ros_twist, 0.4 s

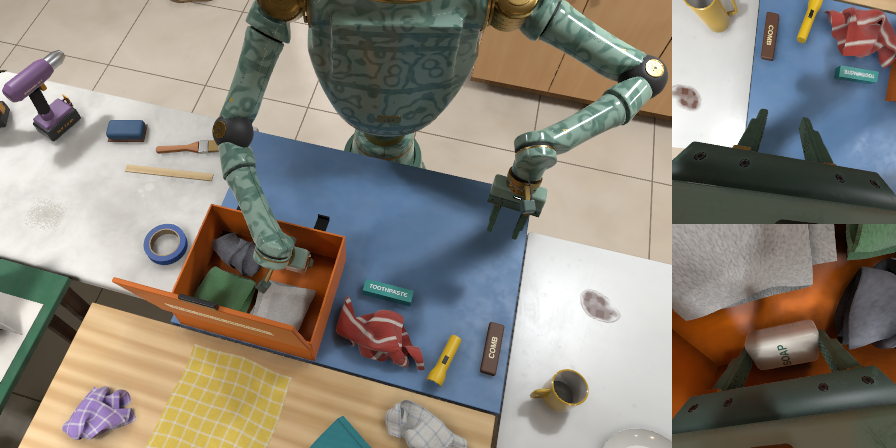R 447 -230 26, -34 8 -94, -22 -97 0, 85. L 435 258 199, 35 -12 -93, -31 -95 0, 45. Base. Camera 1068 -60 1368, -47 -4 -88, -5 100 -2

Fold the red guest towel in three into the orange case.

right_twist: {linear: {x: -0.001, y: -0.001, z: -0.001}, angular: {x: 0.00, y: 0.00, z: 0.00}}
right_gripper: {position: 0.097}
left_twist: {linear: {x: 0.000, y: 0.000, z: 0.000}, angular: {x: 0.00, y: 0.00, z: 0.00}}
left_gripper: {position: 0.045}
cmd_vel: {linear: {x: 0.000, y: 0.000}, angular: {z: 0.000}}
